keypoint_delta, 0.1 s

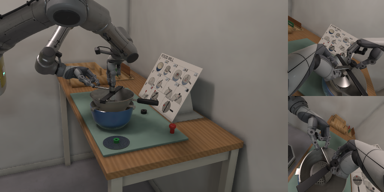R -128 345 1127, 0 100 0, -23 0 97, 22, tips 15 31 134, 27 69 135, 6 69 135, -11 47 60. L -212 362 1152, 77 50 -39, -45 0 -89, 9, tips 16 -34 134, 16 -70 136, 7 -47 80, -11 -43 71. Base. Camera 560, 1 34 94, 100 -4 0

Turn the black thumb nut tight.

R499502499491500515507500488t504534486i496484494m499486494r500499500 L499500500502501503498501495t500500500i501504499m500500500r500500500 B500500500
